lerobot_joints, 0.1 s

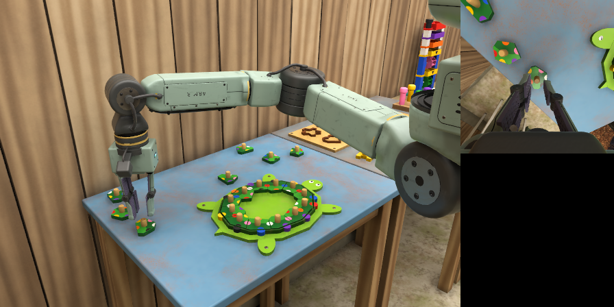R joints 17 96 -85 91 -84 95 -65, 707 262 57, 0 0 -100, -65 -76 0, 24. Torso joints 573. Base. Camera 28 551 497, 72 -56 -41, -63 -78 -3
{"j1.pos": 17.3, "j2.pos": 95.6, "j3.pos": -85.1, "j4.pos": 91.3, "j5.pos": -84.0, "j6.pos": 94.9, "j7.pos": -65.4, "grip.pos": 20, "t1.pos": 572.6, "forward.pos": 0.0, "left.pos": 0.0, "turn_left.pos": 0.0}

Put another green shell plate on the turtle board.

{"j1.pos": 17.6, "j2.pos": 95.3, "j3.pos": -85.3, "j4.pos": 91.7, "j5.pos": -84.4, "j6.pos": 94.4, "j7.pos": -64.8, "grip.pos": 20, "t1.pos": 572.6, "forward.pos": -0.2, "left.pos": -0.1, "turn_left.pos": 0.0}
